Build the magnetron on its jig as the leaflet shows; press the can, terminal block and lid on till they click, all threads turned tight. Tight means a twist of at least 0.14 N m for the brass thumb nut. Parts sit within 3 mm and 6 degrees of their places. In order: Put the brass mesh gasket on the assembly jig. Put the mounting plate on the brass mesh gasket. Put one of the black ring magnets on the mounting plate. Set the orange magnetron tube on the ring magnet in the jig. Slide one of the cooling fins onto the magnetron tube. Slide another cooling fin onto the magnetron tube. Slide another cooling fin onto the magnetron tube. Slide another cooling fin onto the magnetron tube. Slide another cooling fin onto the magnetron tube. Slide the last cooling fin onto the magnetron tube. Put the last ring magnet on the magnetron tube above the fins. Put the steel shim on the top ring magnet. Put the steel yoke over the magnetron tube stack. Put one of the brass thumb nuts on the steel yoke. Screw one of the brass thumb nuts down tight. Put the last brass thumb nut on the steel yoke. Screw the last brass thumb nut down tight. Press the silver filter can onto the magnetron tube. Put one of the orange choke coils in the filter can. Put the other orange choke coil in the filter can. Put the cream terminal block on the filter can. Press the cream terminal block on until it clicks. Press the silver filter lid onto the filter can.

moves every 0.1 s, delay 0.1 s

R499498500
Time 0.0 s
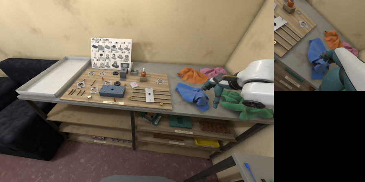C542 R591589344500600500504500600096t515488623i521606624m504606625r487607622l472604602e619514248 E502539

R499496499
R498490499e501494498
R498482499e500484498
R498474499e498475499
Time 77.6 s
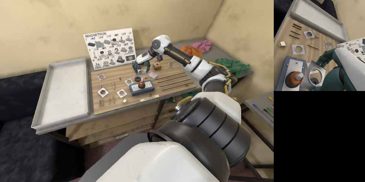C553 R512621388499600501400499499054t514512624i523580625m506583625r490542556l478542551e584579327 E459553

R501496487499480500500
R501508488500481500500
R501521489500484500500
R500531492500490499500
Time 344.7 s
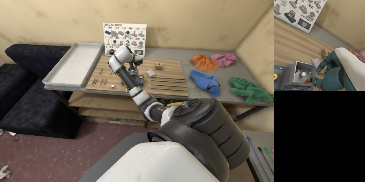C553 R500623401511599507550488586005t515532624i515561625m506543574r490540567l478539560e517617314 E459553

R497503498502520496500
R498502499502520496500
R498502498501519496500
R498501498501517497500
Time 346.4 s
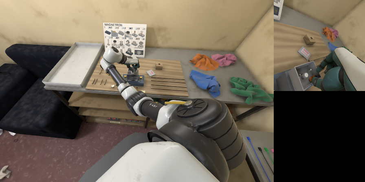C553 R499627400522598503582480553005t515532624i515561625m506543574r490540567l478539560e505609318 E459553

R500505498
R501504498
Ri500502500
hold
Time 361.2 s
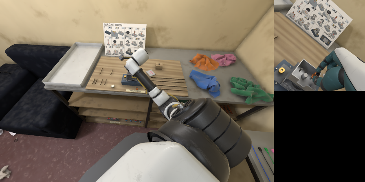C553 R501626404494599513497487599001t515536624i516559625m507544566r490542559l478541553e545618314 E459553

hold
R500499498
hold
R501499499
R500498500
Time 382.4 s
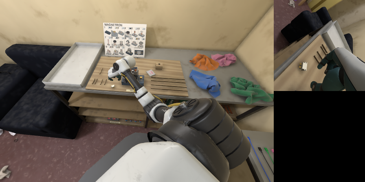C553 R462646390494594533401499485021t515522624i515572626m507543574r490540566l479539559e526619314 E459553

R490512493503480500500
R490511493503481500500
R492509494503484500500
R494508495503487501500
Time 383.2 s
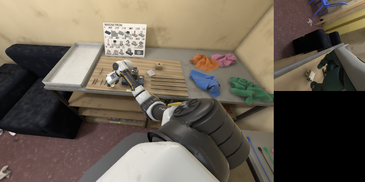C553 R457655387482592534412500453021t515522624i515572626m507543574r490540566l479539559e522617315 E459553

hold
hold
hold
R499506498
R498513497
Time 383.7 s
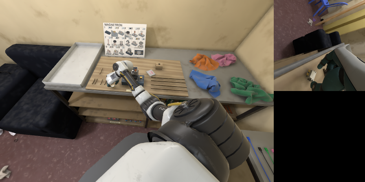C553 R457656387482592534412500453021t515522624i515572626m507543574r490540566l479539559e522617315 E459553

R498515497
R499510498
R500505498
hold
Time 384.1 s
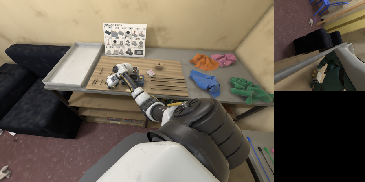C553 R456661387482592534412500453021t515522624i515572626m507543574r490540566l479539559e521617314 E459553

hold
Ri500501500
hold
Rt500505500i500495500
hold
Ri500494500
Rt500504500i500493499
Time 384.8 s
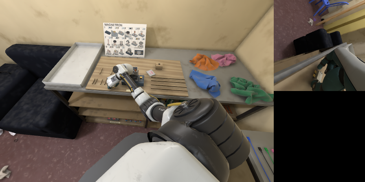C553 R456661387482592534412500453016t515525624i515570626m507543574r490540566l479539559e521617314 E459553

Rt500504500i501493499
Ri501493500
Rt500504500
Rt500504500i500496500
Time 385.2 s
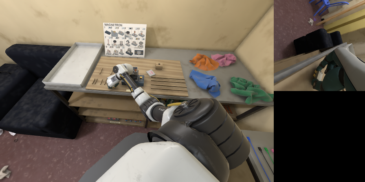C553 R456661387482592534412500453010t515528624i515563626m507543574r490540566l479539559e521617315 E459553

Rt500501500
Rt501513496i502485495m500500499r500500499l500500499
Rt503527489i505473488m500500497r500500497l500500497
Rt504535484i507465482
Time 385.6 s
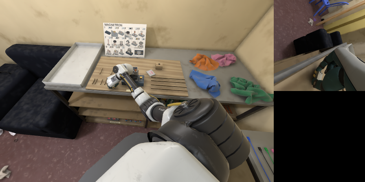C553 R456661387482592534412500453007t515530624i515561626m507543573r490540565l479539559e521617315 E459553

R500498499t504533485i507466482m500500497r500500497
R500495499t504533485i507465481m500500497r500500497l501501498
R500490499t503530487i506467484m500500497l501501498
R500482499t502522491i504475489m500500497r500500497l501501498
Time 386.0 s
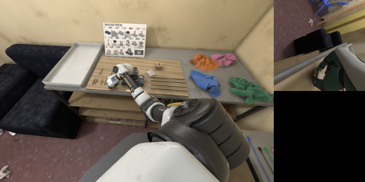C553 R456661387482592534412500453005t515532624i516561625m507544570r490540561l479540556e522617314 E459553

R501471499500501500500t502514496i503482494m500500497r500501497l500500498
R503458499m500500497l500500498
R510450500500504500500m500500497r500501497l500500498
R520448503500509500500t504516495i501483494m500500497l500501498
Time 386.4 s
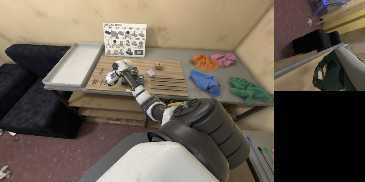C553 R457648387482592535411500454007t514530624i517560626m507544566r490541558l479540553e524616316 E459553

R532452505500514500500t504521493i503481492m500501498r500501498
R541458506500517500500t504525491i504478490l500501499
R545462507500519500500t503528489i504474488m500501499r500502499
R546463508500520500500t504531487i501471486
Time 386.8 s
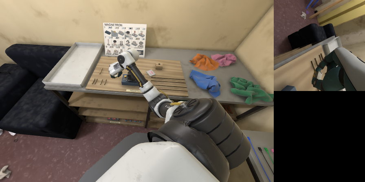C553 R471631389489592538404500473006t514531624i524559625m507544563r490542556l478541551e541614320 E459553

R545464508500520500500t508529488i496473486
R544468507500519500500t511525491i500475489
R537481505500517500500t510522492i502479491l500501499
R527502504500512500500t507517495i502485495
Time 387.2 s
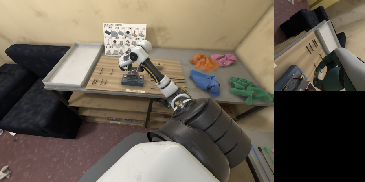C553 R489618393500592539400500499007t516530624i516560625m507545563r490543556l478542551e563605323 E459553

R515517502500507500500t502517494
R506520501t500517495i499484494
R501514499
R499506499
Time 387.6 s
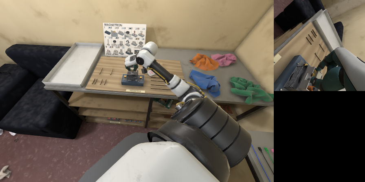C553 R495624394503592539400500508007t519531624i516561626m507545563r490543556l478543550e568604320 E459553

R499501499
hold
hold
hold
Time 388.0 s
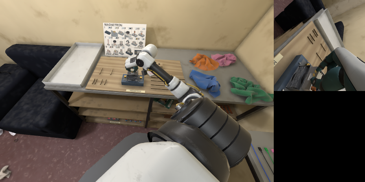C553 R495625394503592539400500508007t518531624i515561626m507545563r490543556l478543550e568605320 E459553

Rt499516495l500499500
hold
R498499500
hold
hold
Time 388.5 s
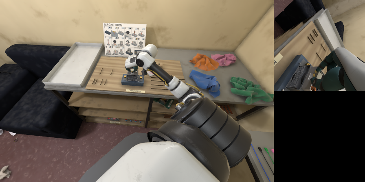C553 R495625394503592539400500508007t517531624i515561626m507545563r490543556l478542550e567605320 E459553

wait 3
R499498499500499500500
hold
R500498499500499499500t499516495
R500499499500499499500
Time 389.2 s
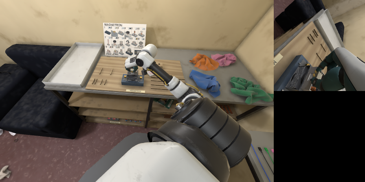C553 R495625394503592539400500507007t517531624i515561626m507545563r490543556l478542550e567605320 E459553

R499499499501498500500
hold
R499498498500499500500
R500498498500499500500
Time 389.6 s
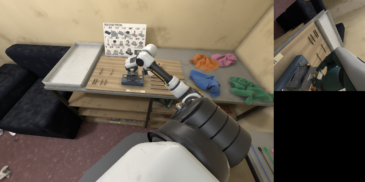C553 R495625394502592540400500505007t515531624i515561626m507545563r490543556l478542550e568605320 E459553

hold
R499499499500498499500
hold
R499499499500499500500
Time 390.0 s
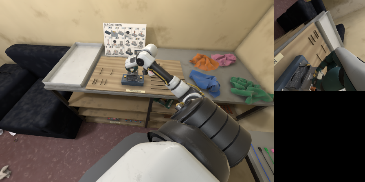C553 R495625394502592539400501503007t515531624i515561626m507545563r490543556l478542550e567605321 E459553

R500499499501499500500
hold
R499498499500499500500
R499498499500499500500
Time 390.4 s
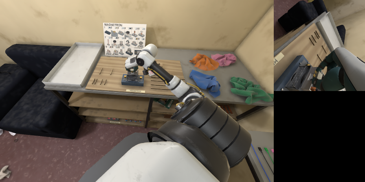C553 R495625394502592540400501502007t515531624i515561626m507545563r490543556l478542550e568604320 E459553

R499499499500498500500
hold
R499499499500499500500
hold
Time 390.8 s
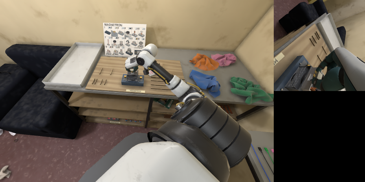C553 R495625394501592540400501500007t515531624i515561626m507545563r490543556l478542550e568604321 E459553

R500499499501499500500
hold
R499501499
R499502499
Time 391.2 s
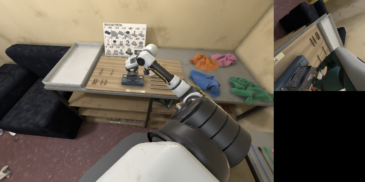C553 R495626394500591541400501499007t515531624i515561626m507545563r490543556l478542550e569604321 E459553

R499502499
R499501499
hold
R499500499
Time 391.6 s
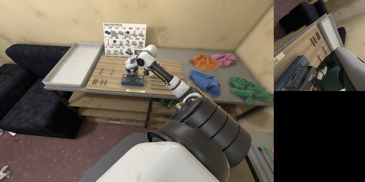C553 R495627394500591541400501499007t515531624i515561626m507545563r490543556l478542550e568604320 E459553

R499500498
hold
R500500499t501520493i504479492
Rt501523491i504476489
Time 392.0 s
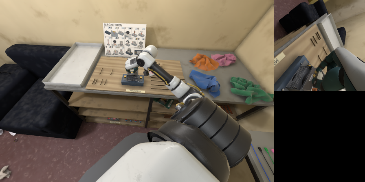C553 R495627394500591541400501499007t515531624i516561626m507545563r490543556l478542550e569604320 E459553

R500500500t502527489i505473487
R499500500t504530488i503470485
R499501500t509533485i499469483
Rt512534484i503468482
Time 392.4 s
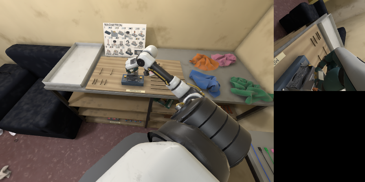C553 R495627394500591541400501499006t509531624i517559625m507545563r490543556l478542550e568604320 E459553

R499500499t512529489i504474488
hold
Rt513532486i505471485
Rt511536483i507468483
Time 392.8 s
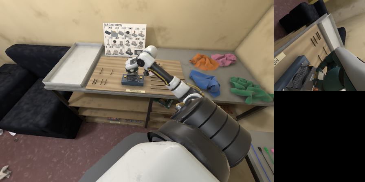C553 R495627394500591541400501499007t513530624i516559625m507545563r490543556l478542550e569605320 E459553

Ri507468483
R500498499
R500496499
R499495499
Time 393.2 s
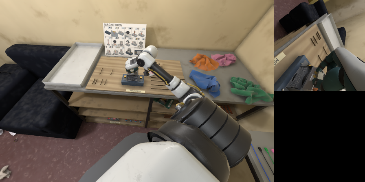C553 R495627394500591541400501499007t515531624i516560625m507545563r490543556l478542550e569604320 E459553

Rt506529488i505474488
Rt503520493i503482493m500501499r499501499l500501500
Rt500517495i502486495
Rl501500500
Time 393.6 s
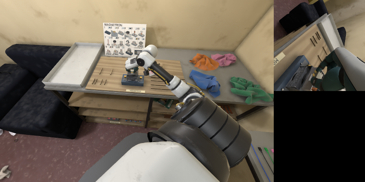C553 R495626394500591541400501499008t519531624i515560625m507546562r490544555l477542550e569604320 E459553

R499496499i503484495
R499485500499500499500
R500475501498502499500
R500476506495507500500
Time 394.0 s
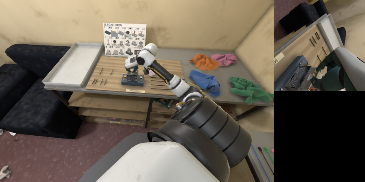C553 R495622394501592539400502500008t518531624i516561626m507546562r490544555l478542550e568602322 E459553

R500486511491513501500
R499494515488517501500t500516495i502483494m500499501r500499501
R499497516488518501500
R500497516488518502500
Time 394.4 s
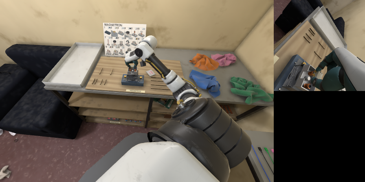C553 R495619399506597525402501520007t517531624i516561626m507545562r490543556l478542550e559603326 E459553

R501498515489517503500t500516495
R502498515489517503500
R502498515489518504500
R501497515489518505500t500516495i503483493
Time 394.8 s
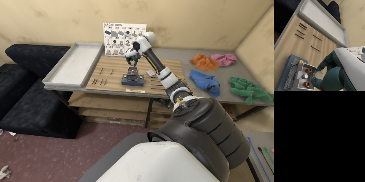C553 R496619405506600507410502543007t517531624i515561626m507545563r490543556l478542550e552602330 E459553

R502498514490518505500
R503498514491517506500
R503498514491517507500
R503497514491518508500
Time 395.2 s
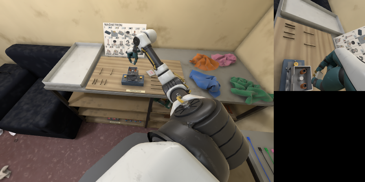C553 R497619411497600493422502563007t516531624i515561625m507545563r490543556l478542550e549599333 E459553

R503498514491518508500
R503498514492518508500
R503498514492517509500
R503498514493517509500
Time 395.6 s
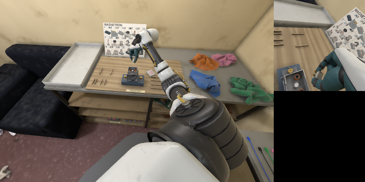C553 R497619417483597483439503580007t516531624i515561625m507545563r490543556l478542550e547597335 E459553

R504498513494518510500
R504499512495518510500
R504499512495518511500
R503499512495517511500t499516495i503483494
